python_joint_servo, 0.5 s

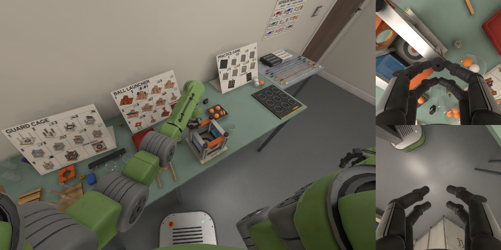R joints 70 -5 92 30 111 158 63, 233 -617 307, 0 0 -100, 93 -37 0, 32, tips 18 -24 146, 18 24 147, -18 24 147, -18 -24 147. L joints -27 37 27 33 41 -120 -41, 595 -62 171, 0 1 -100, 32 95 1, 21, tips 19 18 147, 18 -19 146, -18 -6 143, -18 7 143. Torso joints 829. Base. Camera 106 -8 846, 58 -4 -81, -6 -100 0
right.servo_j([1.223, -0.095, 1.612, 0.521, 1.934, 2.762, 1.095])
right.gripper.move(0.032)
right.move_thumb(0.018, -0.024, 0.146)
right.move_index(0.018, 0.024, 0.147)
right.move_middle(-0.018, 0.024, 0.147)
right.move_ring(-0.018, -0.024, 0.147)
left.servo_j([-0.468, 0.646, 0.477, 0.572, 0.714, -2.102, -0.715])
left.gripper.move(0.021)
left.move_thumb(0.019, 0.018, 0.147)
left.move_index(0.018, -0.019, 0.146)
left.move_middle(-0.018, -0.006, 0.143)
left.move_ring(-0.018, 0.007, 0.143)
torso.move(0.829)
base.move(0.000, 0.000, 0.000)

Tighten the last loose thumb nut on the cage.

right.servo_j([1.224, -0.095, 1.613, 0.520, 1.934, 2.762, 1.094])
right.gripper.move(0.033)
left.servo_j([-0.500, 0.618, 0.425, 0.708, 0.763, -2.184, -1.737])
left.gripper.move(0.006)
left.move_thumb(0.018, 0.008, 0.143)
left.move_index(0.018, -0.007, 0.141)
left.move_middle(-0.018, -0.004, 0.142)
left.move_ring(-0.018, 0.006, 0.142)
